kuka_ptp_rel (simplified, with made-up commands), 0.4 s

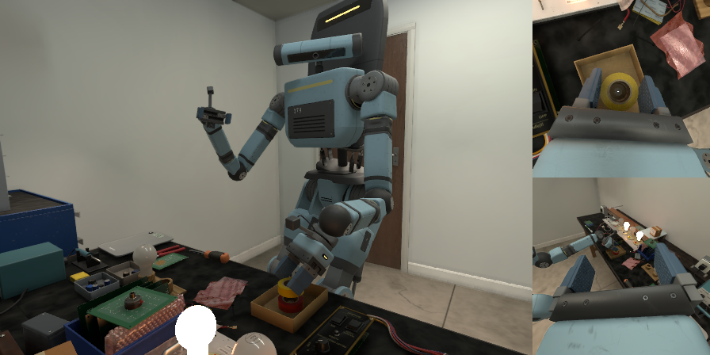R joints 31 18 -22 117 -99 58 -40, 547 -59 473, 25 97 -8, 95 -23 20, 94. L joints 11 9 20 84 31 -58 143, 646 480 68, 73 -13 -67, -17 -99 0, 57. Torso joints 436. Camera 1035 969 379, -56 -82 -13, -82 57 -3

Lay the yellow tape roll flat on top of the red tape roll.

L: PTP_REL {A1 -0.09, A2 -0.20, A3 0.00, A4 -1.18, A5 0.28, A6 1.16, A7 -0.81}
L: GRIP(49.8)
